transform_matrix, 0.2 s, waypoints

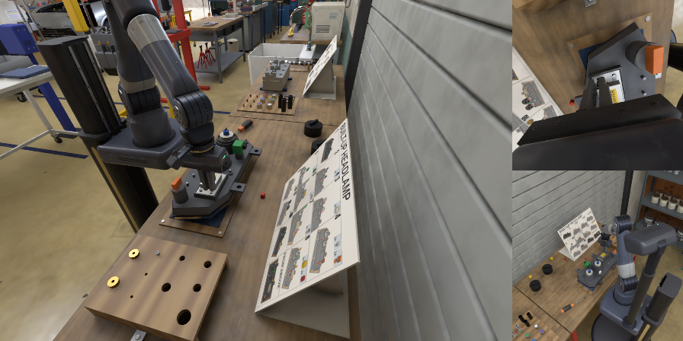R 399 -258 977, 0 1 -100, -100 3 0, 8. Base. Camera 649 -701 1417, -20 76 -63, 97 23 -3
matrix: -0.032 -0.999 -0.002 0.399 -0.999 0.032 0.005 -0.258 -0.005 0.002 -1.000 0.977; gripper: 0.008
base: 0.000 0.000 0.000

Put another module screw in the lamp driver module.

matrix: -0.032 -0.999 0.003 0.398 -0.999 0.032 -0.002 -0.258 0.002 -0.003 -1.000 0.967; gripper: 0.000
